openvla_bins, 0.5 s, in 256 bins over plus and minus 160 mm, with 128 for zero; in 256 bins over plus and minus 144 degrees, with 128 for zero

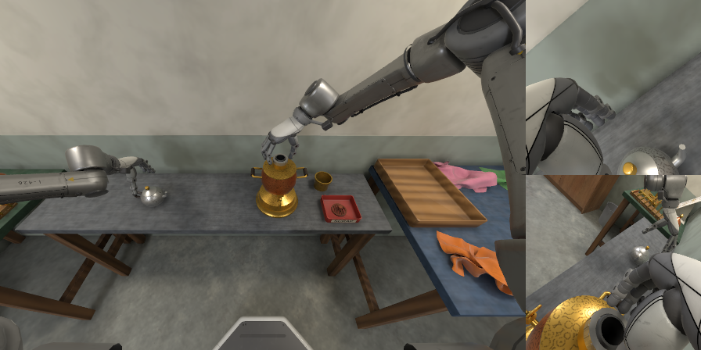R 63 -61 657, 0 69 73, -98 15 -14, 63, tips 12 11 134, 24 90 135, 7 90 135, -11 91 132. L -482 23 745, 0 69 72, -3 72 -69, 104, tips 9 10 133, 25 -111 135, 7 -113 135, -12 -113 132. Base. Head 0 46. Camera 684, 0 -69 -72

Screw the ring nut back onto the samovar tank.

129 128 128 128 123 123 153 128 128 128 128 128 128 128 128 128 128 128 128 128 128 128 128 128 128 255 128 128 128 128 128 128 128 128 128 128 128 128 128 128 128 128 128
